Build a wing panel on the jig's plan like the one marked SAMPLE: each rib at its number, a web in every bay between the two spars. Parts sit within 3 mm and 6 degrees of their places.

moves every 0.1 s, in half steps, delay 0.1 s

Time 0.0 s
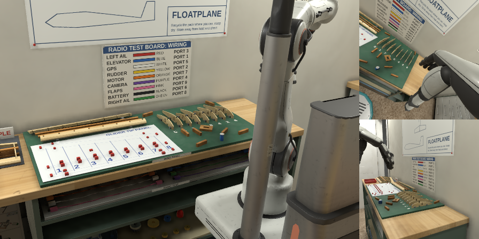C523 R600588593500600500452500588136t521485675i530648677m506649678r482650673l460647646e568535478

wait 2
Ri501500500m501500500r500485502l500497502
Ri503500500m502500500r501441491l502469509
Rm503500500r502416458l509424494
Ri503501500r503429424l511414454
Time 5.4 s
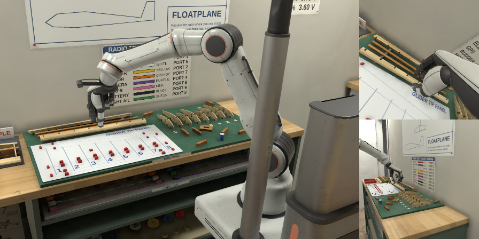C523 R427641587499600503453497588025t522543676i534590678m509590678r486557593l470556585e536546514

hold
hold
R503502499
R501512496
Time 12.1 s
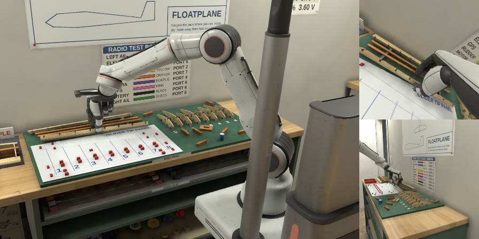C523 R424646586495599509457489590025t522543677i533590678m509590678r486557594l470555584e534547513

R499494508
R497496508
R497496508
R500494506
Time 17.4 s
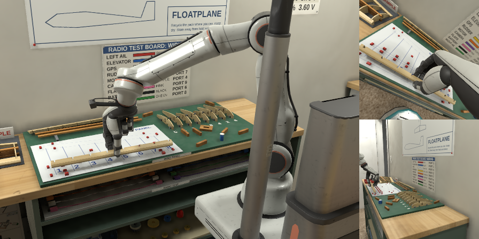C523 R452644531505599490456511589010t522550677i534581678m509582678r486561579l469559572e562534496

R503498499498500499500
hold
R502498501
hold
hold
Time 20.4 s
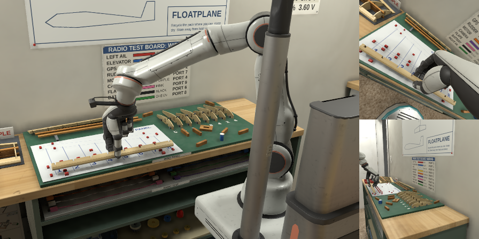C523 R453644530508599486455516588010t522550677i534582678m509582678r486561579l469559572e561534496

hold
hold
R503502499498498499500
R503506499
R502510501497498501500
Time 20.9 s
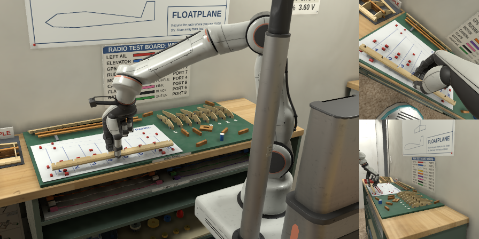C523 R453645530509599485454517587010t522550677i534582678m509582678r486561579l469559572e561535496

R502510501497498501500
R504510501497498501500
R502508501
R502506501
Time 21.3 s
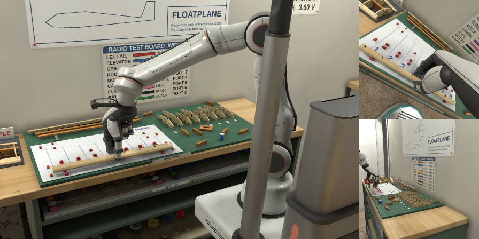C523 R453647530508598484453518586010t522550677i534582678m509582678r486561579l469559572e560535497

R503506499
R503506499
hold
R502500501
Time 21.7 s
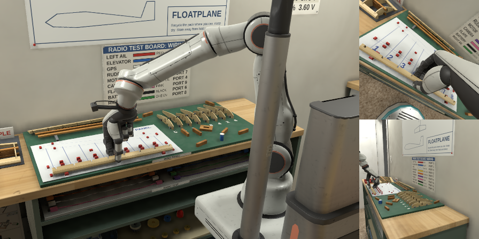C523 R453649530508598484453518586010t522550677i534582678m509582678r486561579l469559572e560535497

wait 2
R502490501
R502480501
R502476501
R502480501
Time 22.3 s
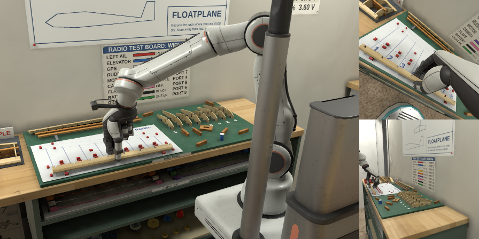C523 R453646530508598484453518586010t522550677i534582678m509582678r486561579l469559572e561534497

R500486500
hold
R503498499
hold
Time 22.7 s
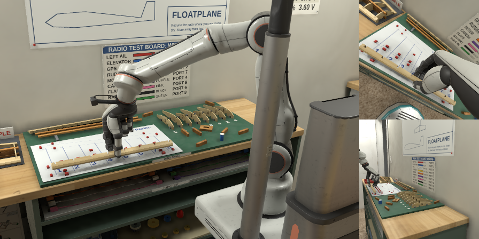C523 R453644530508598484453518586010t522550677i534582678m509582678r486561579l469559572e562534497

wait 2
R502502501
R502506501
R502510501
R502510501501500498500
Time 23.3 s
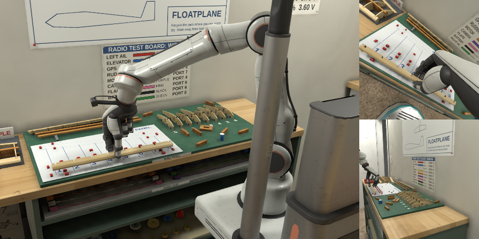C523 R453645530508598484453518586010t522550677i534582678m509582678r486561579l469559572e561534497

R502510501
R502508501t502509497m499497499
R504508501
R502506501
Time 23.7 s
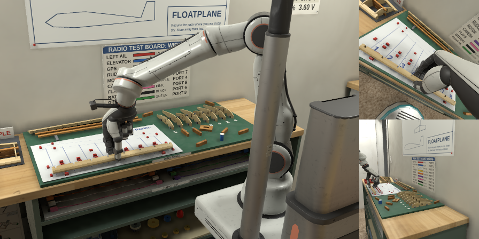C523 R453648530509598484453519586010t522551677i534582678m509582678r486561579l469559572e560535497

R502504501
R502502501
hold
hold
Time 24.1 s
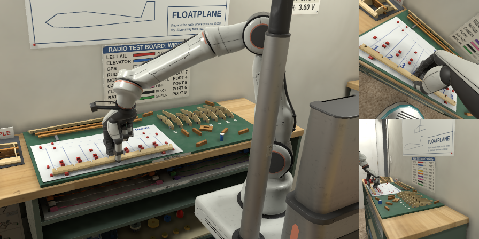C523 R453649530509598484453518586010t523551677i534582678m509582678r486561579l469559572e559535497

hold
R503498497505500504500
R505500493514500509500
R505500493512500508500
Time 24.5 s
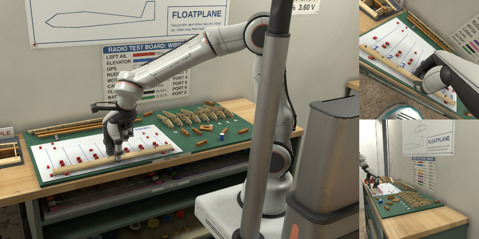C523 R453649530505599490452511587010t523551676i534582678m509582678r486561579l469559572e561534496

hold
R502500501496500499500
hold
R502498501t500508498
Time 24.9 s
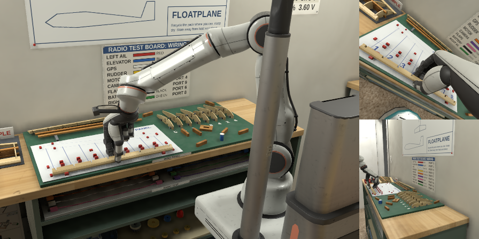C523 R453649530505599489452512587010t523551676i534582678m509583678r486561579l469559572e561534496

hold
hold
hold
R502498501499500497500t500505498i499496499m500498499
Rt500501500i500499500m500499500
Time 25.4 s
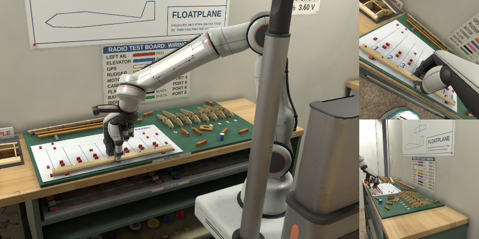C523 R453649530505599489452512587010t522551677i534582678m509583678r486561579l469559572e561534496

R502496501498500499500t500499500i500501500m500501500
R502494501t500499500i500502500m500502500
R502490501t500498500i500502500m500502500
R502484501t500497500i500503500m500503500
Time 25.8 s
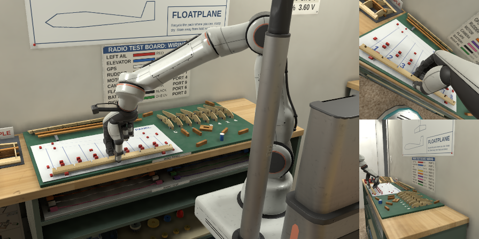C523 R453648530507599488453514587013t522550677i534584679m509584678r486561579l469559572e561534496

R497468508t500494500i500506500m500506500r500499502l500499502
R492456523m500505500r500499505l501496504
R479460552502500501500t499497500r500498505l500499506
R469472580506500502500r500497509l501499504
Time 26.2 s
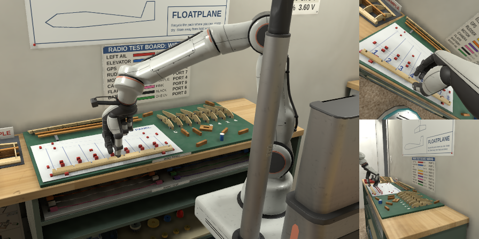C523 R452641534506599488453513587024t522544677i534590679m509590678r486560583l469557575e561534497

R462484593505500504500r500499506l500501505
R463492597507500505500i500499500r499501505
R462496599509502505500r500500503l500500502
R460498598509502505500r500500503l501500502
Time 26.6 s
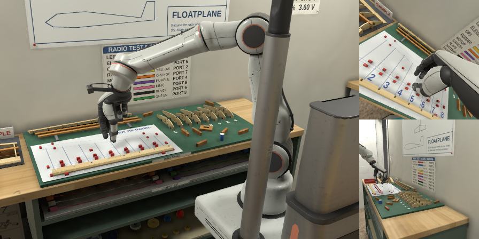C523 R444638554505600492452509587025t521543677i534590679m509590678r486559590l469557581e552537503

R461498597509500505500r500499502
R462500599509500505500r500499502l501500502
R463500597511500506500l500499502
R462502595511500506500
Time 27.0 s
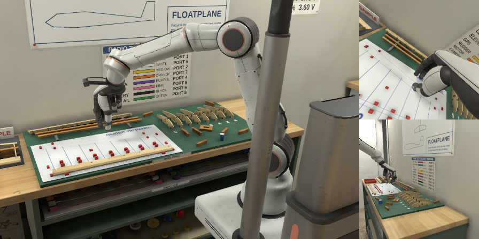C523 R435638576502600496452504588025t521543677i534589679m509590678r486557593l470557583e542542511

R463510591509502505500
R468518582507502505500l501499501
R479524558
R489524530
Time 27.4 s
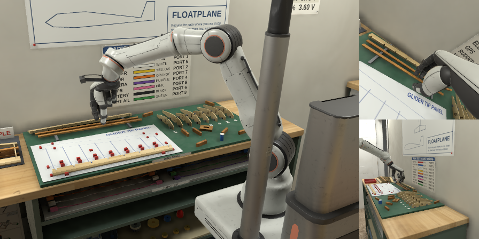C523 R427642596501600500453500588025t521544677i534589679m509590678r486557594l470555585e533549519

R496516511
R501504503
hold
hold
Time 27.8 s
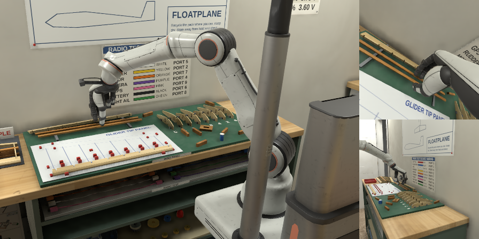C523 R426644598500600501453499588025t521544677i534589679m509590678r486557594l470555585e532550520

hold
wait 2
R503498497
hold
hold
